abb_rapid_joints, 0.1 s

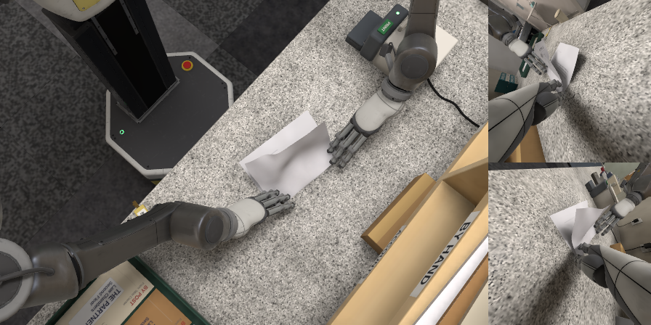R joints 72 55 -117 106 18 -17 29, 588 -184 12, 32 -20 -93, 12 98 -17, 40, tips 30 105 101, 29 155 105, 5 166 110, -19 156 105. L joints 76 48 -120 77 -18 22 51, 660 183 21, 38 6 -92, 26 95 17, 39, tips 30 -105 101, 29 -155 104, 4 -166 110, -19 -156 105. Torso joints 850. Camera 623 -233 953, -15 17 -97, 75 66 -1
T_ROB_R: MoveAbsJ [71.8,55.3,-117.2,105.6,18.1,-17.0,28.6], vmax, fine, tool0;
T_ROB_R: g_MoveTo 39.6;
T_ROB_R: Set_thumb [30.4,104.6,101.1];
T_ROB_R: Set_index [28.8,154.8,104.8];
T_ROB_R: Set_middle [4.7,166.0,109.6];
T_ROB_R: Set_ring [-19.4,156.3,105.3];
T_ROB_L: MoveAbsJ [76.0,48.2,-119.9,76.6,-18.2,21.7,51.5], vmax, fine, tool0;
T_ROB_L: g_MoveTo 39.2;
T_ROB_L: Set_thumb [30.5,-104.9,100.8];
T_ROB_L: Set_index [29.0,-154.8,104.1];
T_ROB_L: Set_middle [4.4,-165.7,110.0];
T_ROB_L: Set_ring [-18.8,-156.4,105.4];
Set_torso [849.9];

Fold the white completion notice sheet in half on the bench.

T_ROB_R: g_MoveTo 39.7;
T_ROB_R: Set_thumb [30.4,104.6,101.2];
T_ROB_R: Set_index [28.7,155.5,104.3];
T_ROB_R: Set_middle [4.5,165.1,110.3];
T_ROB_L: MoveAbsJ [75.3,47.6,-119.6,75.3,-18.0,22.0,51.0], vmax, fine, tool0;
T_ROB_L: g_MoveTo 39.4;
T_ROB_L: Set_thumb [30.0,-104.1,100.6];
T_ROB_L: Set_index [28.9,-154.6,104.4];
T_ROB_L: Set_middle [4.5,-165.6,110.2];
T_ROB_L: Set_ring [-18.8,-156.3,105.4];
